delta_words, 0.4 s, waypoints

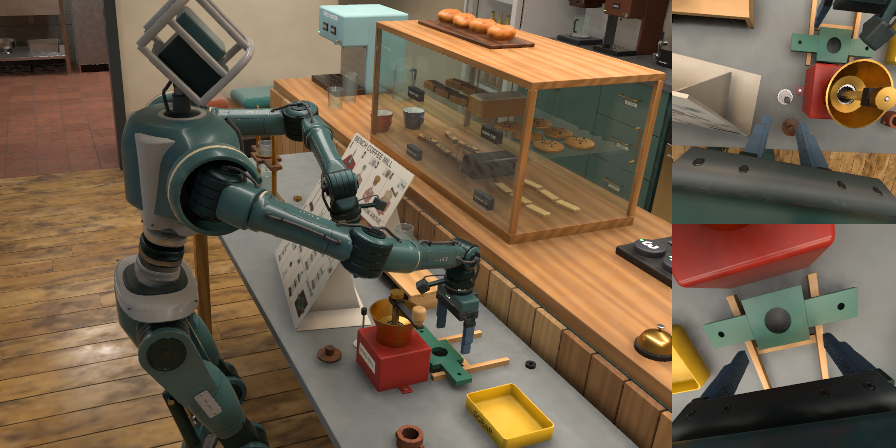R 298 919 1412, -1 100 -1, -36 1 93, 104. L 66 772 1455, 18 98 4, 21 0 -98, 36. Base. Camera 982, 1 42 91, 100 -3 0

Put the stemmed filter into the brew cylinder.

R right 0 tipaway 0 L right 26 down 73 near 3 tipaway 1 cw 6 tipright 1 B500500500
